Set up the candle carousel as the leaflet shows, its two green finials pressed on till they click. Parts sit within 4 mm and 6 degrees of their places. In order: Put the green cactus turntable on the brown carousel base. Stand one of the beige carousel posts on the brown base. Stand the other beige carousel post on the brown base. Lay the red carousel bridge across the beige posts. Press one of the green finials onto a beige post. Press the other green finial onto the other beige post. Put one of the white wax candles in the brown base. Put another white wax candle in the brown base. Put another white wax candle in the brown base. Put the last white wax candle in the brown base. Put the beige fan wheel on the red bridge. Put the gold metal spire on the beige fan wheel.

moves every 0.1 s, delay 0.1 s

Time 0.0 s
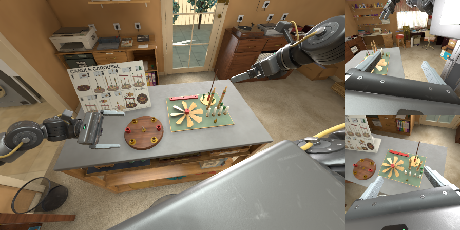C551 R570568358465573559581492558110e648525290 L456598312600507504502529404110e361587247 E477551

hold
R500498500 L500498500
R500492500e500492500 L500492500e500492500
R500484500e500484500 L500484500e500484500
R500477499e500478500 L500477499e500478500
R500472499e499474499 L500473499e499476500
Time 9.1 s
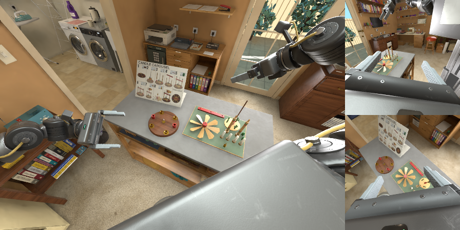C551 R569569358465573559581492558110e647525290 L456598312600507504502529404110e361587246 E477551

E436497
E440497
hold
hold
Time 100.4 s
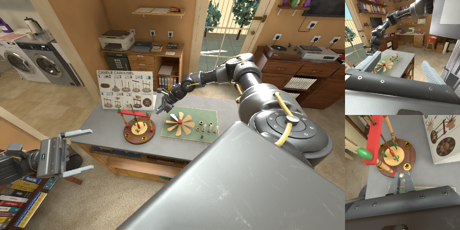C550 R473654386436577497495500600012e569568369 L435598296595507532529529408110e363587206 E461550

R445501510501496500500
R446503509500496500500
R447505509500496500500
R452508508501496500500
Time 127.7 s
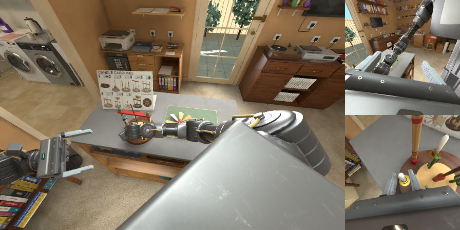C550 R424674361446571546564499577032e531627333 L435598296595507532529529409110e363587206 E461550

R510486491e512504497
R515482489e515505497
R522480488500502501500
R530480491500505501500
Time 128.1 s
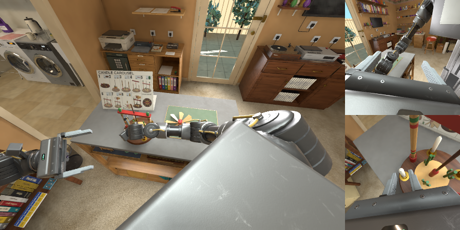C550 R431667357446571546565500576032e538629333 L435598296595507532529529409110e363587206 E461550

R540485496500510501500
R548489503501513501500
R553492507502515501500
R556493508502516501500
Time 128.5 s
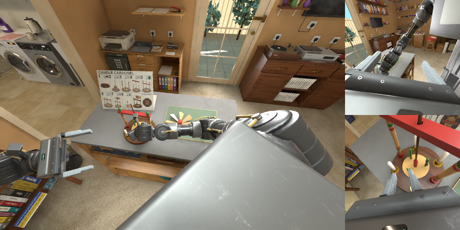C550 R449661357453569555576500565032e551624339 L435598296595507532528529409110e363587206 E461550

R557493507501517501500
R559494507501517501500
R560494508502517500500e502435546
R562494510502518500500e504443534
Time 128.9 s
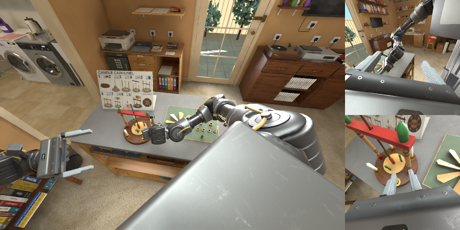C550 R469659359464568564587501549032e555608354 L435598296595507532529529409110e363587206 E461550

R561494508501517500500e512460519
R562495507501517500500e518471511
R561496506501517499500e523480506
R561496507501517499500e527483503
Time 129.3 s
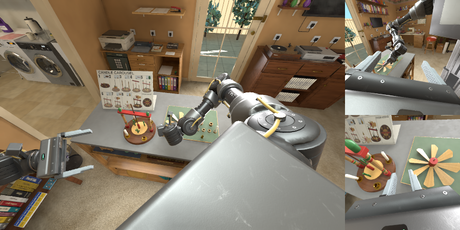C550 R496656363481566573597501525032e561586365 L435598296595507532529529409110e363587206 E461550

R560497507500516499500e537488498
R560497507500516500500e543491493
R561498507501516500500
R561498506501516500500
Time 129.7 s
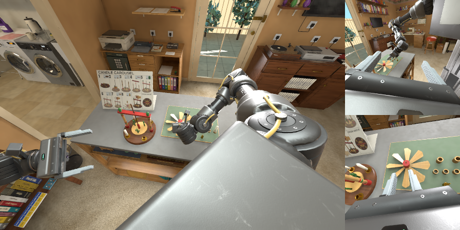C550 R517655365495566575600501506032e573583364 L435598296595507532529529408110e363587206 E461550

R560500505500516499500
R559501503499516499500e544492483
R560502502499516500500
R561504501499516500500
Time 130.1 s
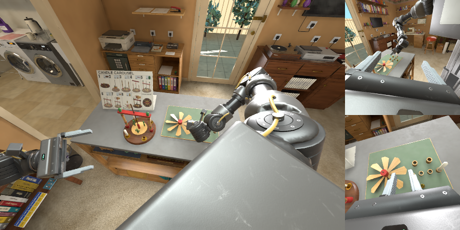C550 R541655367512566574599500484032e589578359 L435598296595507532529529408110e363587206 E461550

R559506499499516500500
R556509497499516500500
R548509496499514500500
R538510496499512500500
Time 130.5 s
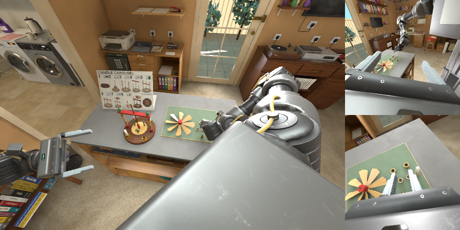C550 R566659367529567568592500460032e606573351 L435598296595507532528529409110e363587206 E461550

R528513498499508500500
R519516501499505500500
R510514503
R504510503500501500500
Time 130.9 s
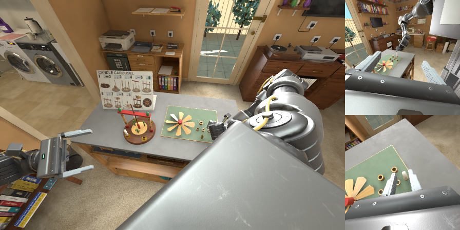C550 R575664367535568564588500453032e608574349 L435598296595507532528529409110e363587206 E461550

R501505502
hold
hold
R500501500
R501504502
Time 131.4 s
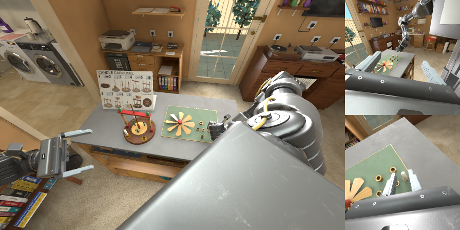C550 R576666368535568564588500452032e608576349 L435598296595507532529529409110e363587206 E461550

R501509504
R502515506
R503519507501500500500
R504519507
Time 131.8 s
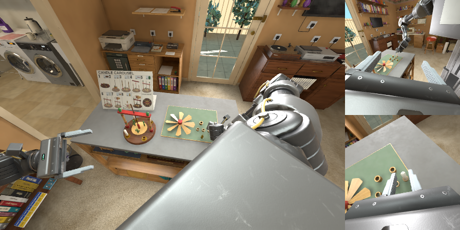C550 R576670369535568564588500452032e606581348 L435598296595507532529529408110e363587206 E461550

R503516507
R503511504
R502508503e504515489
Re503509493
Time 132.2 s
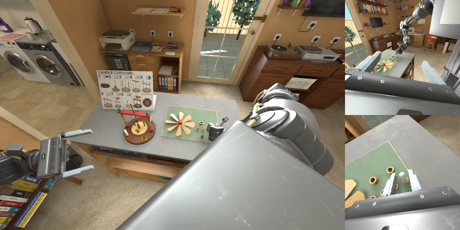C550 R577676372535568565588500452032e608589343 L435598296595507532528529408110e363587206 E461550

R501501501
hold
R500500501500500500477
hold
